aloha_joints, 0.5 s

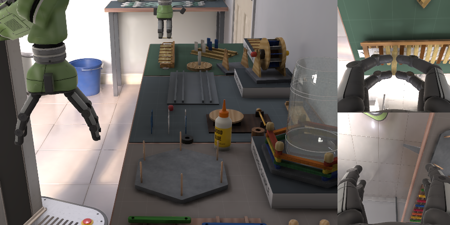R joints 30 -12 87 32 129 136 72, 461 -416 129, 0 0 -100, 89 45 0, 126, tips 18 -74 147, 18 74 147, -18 74 147, -18 -74 147. L joints 72 23 54 14 36 -111 71, 250 710 52, 0 -1 -100, 30 -95 1, 5, tips 19 11 130, 18 -10 131, -18 -10 131, -18 11 130. Torso joints 713. Base. Camera 951 -1079 503, -33 86 -39, 93 35 -1
[1.254, 0.394, 0.938, 0.242, 0.630, -1.930, 1.247, 0.04, 0.019, 0.011, 0.130, 0.018, -0.010, 0.131, -0.018, -0.010, 0.131, -0.018, 0.011, 0.130, 0.523, -0.216, 1.523, 0.562, 2.248, 2.376, 1.255, 1.00, 0.018, -0.074, 0.147, 0.018, 0.074, 0.147, -0.018, 0.074, 0.147, -0.018, -0.074, 0.147, 0.713, 0.000, 0.000, 0.000]

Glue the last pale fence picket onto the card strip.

[1.308, 0.674, 0.613, 0.192, 0.557, -1.791, 1.169, 0.00, 0.019, 0.009, 0.128, 0.018, -0.004, 0.128, -0.018, -0.005, 0.127, -0.018, 0.006, 0.127, 0.523, -0.214, 1.521, 0.561, 2.249, 2.375, 1.255, 1.00, 0.018, -0.074, 0.147, 0.018, 0.074, 0.147, -0.018, 0.074, 0.147, -0.018, -0.074, 0.147, 0.713, 0.000, 0.000, 0.000]
